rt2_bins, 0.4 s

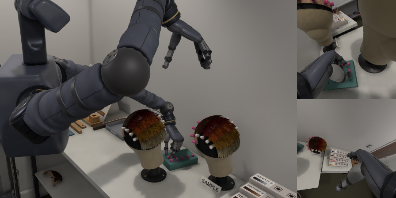R 487 -148 618, 0 0 -100, 100 0 0, 96, tips 15 -12 123, 21 106 124, 4 106 125, -13 107 122, -28 104 102. L 583 266 64, -26 -14 -95, -48 88 0, 6, tips 15 -32 124, 15 -62 125, 6 -44 74, -10 -40 66, -21 -39 59. Base. Camera 189 -1001 849, 20 91 -36, 98 -21 3

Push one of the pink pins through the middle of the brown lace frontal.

0 128 128 128 128 128 128 0 128 128 128 128 128 128 128 128 128 128 128 128 128 128 128 128 128 120 128 128 128 240 128 128 128 128 128 128 128 128 128 128 128 128 128 128 128 128 128 128
